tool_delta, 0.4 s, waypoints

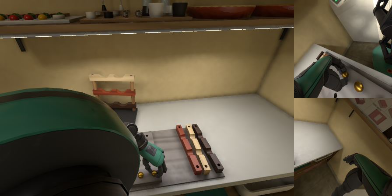R 429 193 93, 0 100 0, 82 0 57, 96, tips 15 -12 123, 21 106 124, 4 106 125, -13 107 122, -28 104 102. L 20 575 319, 2 100 0, -92 2 38, 15, tips 16 -33 123, 24 -64 125, 6 -62 123, -10 -40 60, -21 -40 55. Base. Head 56 33. Camera 616, -1 55 84, 100 1 0

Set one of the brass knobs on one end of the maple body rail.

R500500500 L501499488500500500485t501488497i499508498m500506499r500498496l500499497 B500500500
